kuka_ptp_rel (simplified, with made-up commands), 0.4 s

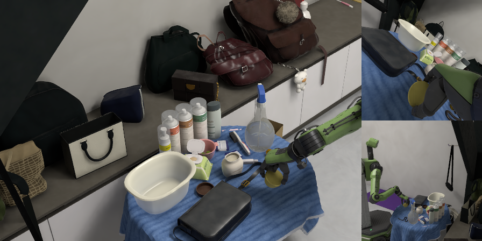R joints -30 44 135 -79 68, 328 -340 81, 3 -4 -100, 80 -60 5, 37, tips 15 10 125, 15 81 125, 6 43 71, -10 40 63. Torso joints 456. Camera 804 958 1363, -10 -79 -60, -99 16 -5

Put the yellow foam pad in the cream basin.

PTP_REL {A1 0.93, A2 0.07, A3 0.22, A4 -0.94, A5 -0.40}
GRIP(35.0)
SET_middle({middle_x 0.0, middle_y 0.0, middle_z 1.0})
SET_ring({ring_x 0.0, ring_y 0.2, ring_z 1.1})
